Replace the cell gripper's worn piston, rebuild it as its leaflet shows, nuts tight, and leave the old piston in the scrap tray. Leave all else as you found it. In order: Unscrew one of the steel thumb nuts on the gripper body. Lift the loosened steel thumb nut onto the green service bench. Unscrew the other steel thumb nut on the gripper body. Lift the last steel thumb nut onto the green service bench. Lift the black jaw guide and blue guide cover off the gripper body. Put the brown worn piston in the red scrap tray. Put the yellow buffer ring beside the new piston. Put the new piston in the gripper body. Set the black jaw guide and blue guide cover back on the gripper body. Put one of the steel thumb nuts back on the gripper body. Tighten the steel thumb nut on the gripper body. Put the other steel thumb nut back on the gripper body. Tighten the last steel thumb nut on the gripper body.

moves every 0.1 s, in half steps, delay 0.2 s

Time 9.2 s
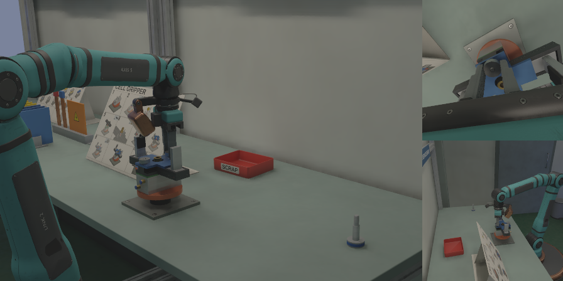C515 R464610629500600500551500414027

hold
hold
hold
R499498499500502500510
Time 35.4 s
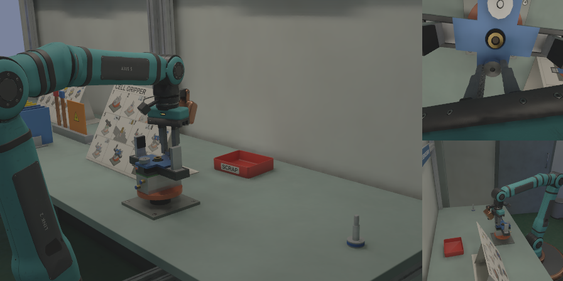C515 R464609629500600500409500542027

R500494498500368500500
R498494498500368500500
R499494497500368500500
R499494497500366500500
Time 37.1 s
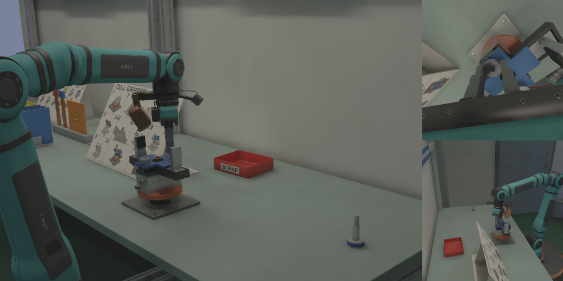C515 R464607629500600500513500401027

R519480527500594500500
R522506531500612500500
R523522530500620500500
R521530528502622499500
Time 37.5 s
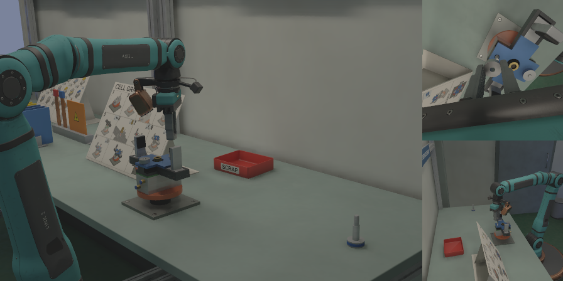C515 R466598632500600500478500403027

R521534527502622499500
R517536526501622499500
R517538524500624500500
R516538523500624500500
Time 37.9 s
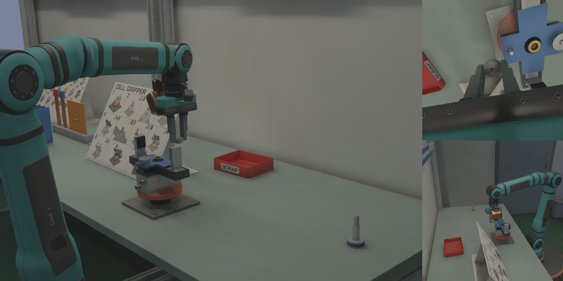C515 R470603637500600499418500443027

R517538522500624498500
R515540523500622498500
R516540522502622498500
R516542522502622499500
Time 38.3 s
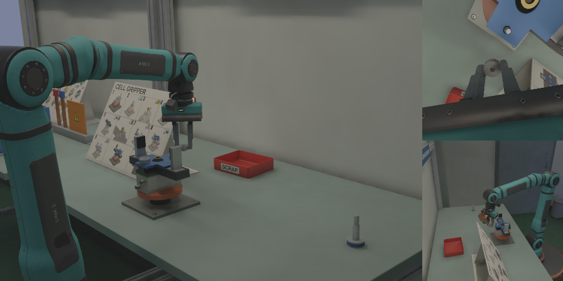C515 R474611642499600499401500516027

R518544522502616499500
R519558528500592500500
R524572534500564500500
R525584536500534500500
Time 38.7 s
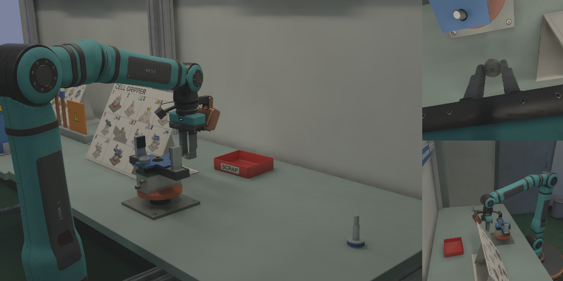C515 R477618646500600500438500578027

R524584534
R516574524
R511562515
R504546506
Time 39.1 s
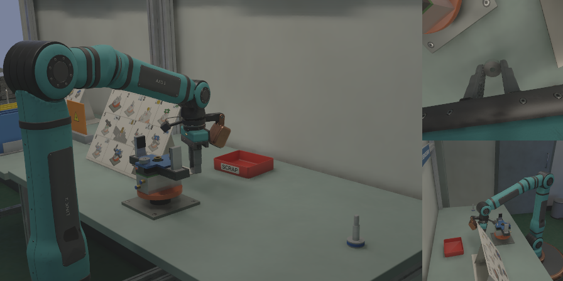C515 R481632652499600500463500593027

R502530501
R501516498
R499508497
hold
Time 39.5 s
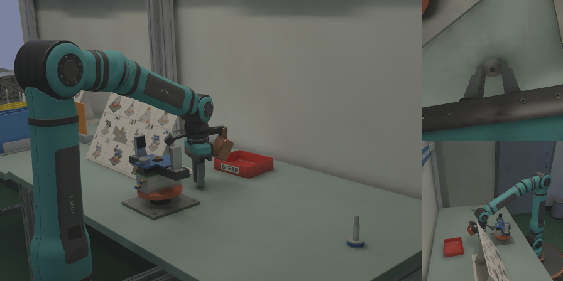C515 R483642655499600500463500593027

hold
hold
R501498498500500500517
hold
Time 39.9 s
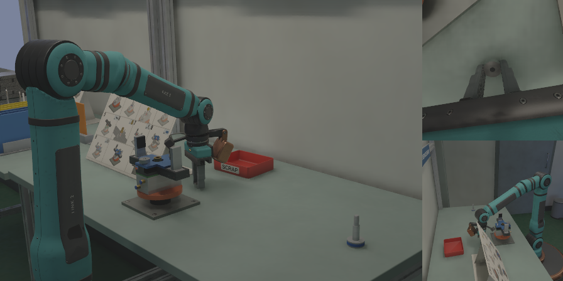C515 R483643655500600500463500593027

hold
hold
R498494499
R498478499
R497454497500502500500
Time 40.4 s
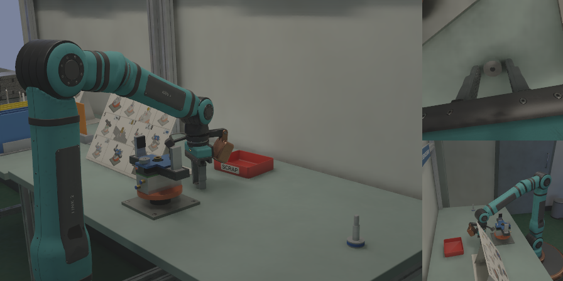C515 R483644655500600500463500593044

R494414493500518500500
R488380487500538500500
R474362471500568500500
R460358453500592500492
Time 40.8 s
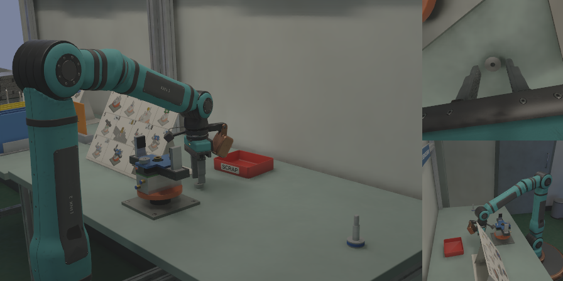C515 R482637654500600500465500594044

R443370435500606500500
R430386418500612500500
R418406405498614500500
R407426395498614501500
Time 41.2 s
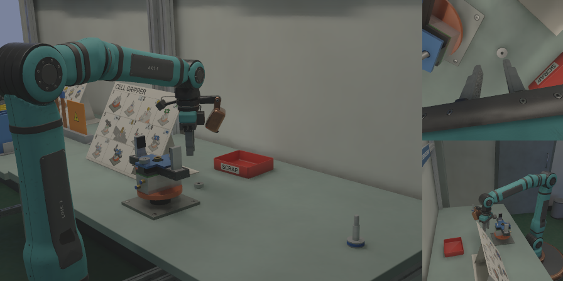C515 R476613648500600500514500599036

R403450391498610501500
R403474393498602501500
R416504405499582501500
R433530424499560502500
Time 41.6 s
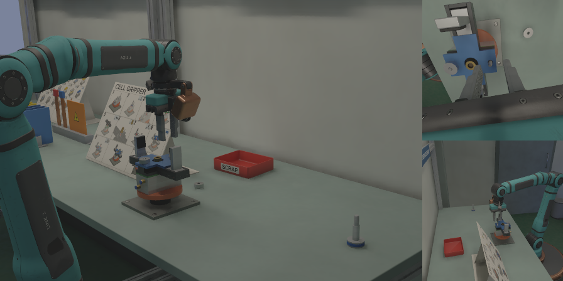C515 R461599630500600500574499567036

R457550452499534502500
R477558476
R492552491
R497538497
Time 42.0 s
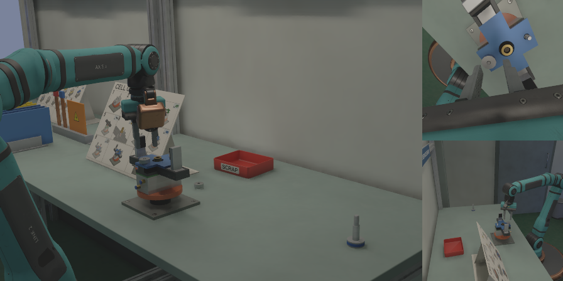C515 R449602616500600500595500532036

R499522497
R498510499
hold
hold
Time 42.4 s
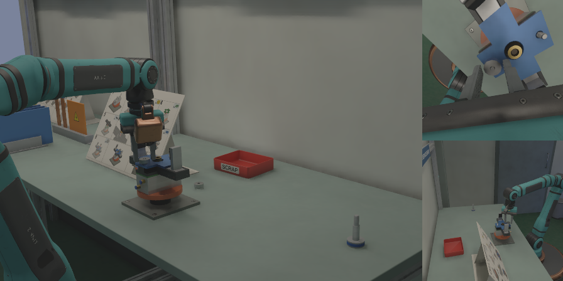C515 R448610615500600500595500530036

hold
R498500499500500500464
hold
hold
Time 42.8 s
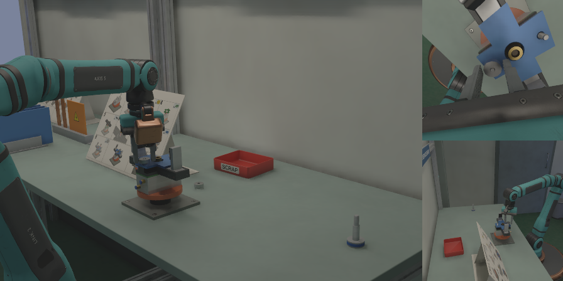C515 R448610615500600500595500530036

hold
R498500499500492500500
R498500499500454500500
R498498499500410500500
R498498499500378500500
